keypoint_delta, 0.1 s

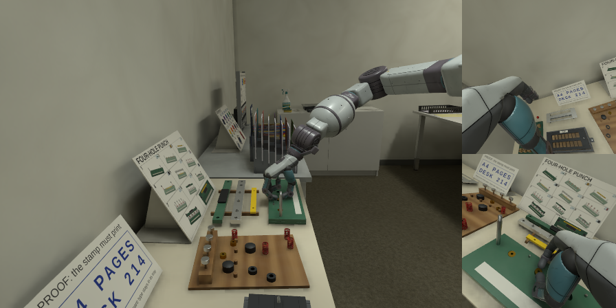R 156 456 1002, 0 99 -17, -100 -1 -6, 2, tips 23 41 134, 27 72 136, 9 56 78. L 111 -110 402, 0 100 0, 98 0 20, 119, tips 22 14 152, 30 -130 154, 6 -130 154. Camera 479, -1 26 96, 100 4 0

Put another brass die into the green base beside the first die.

R500500499504500502495500501t500499500i500501500m500500500 L500500500
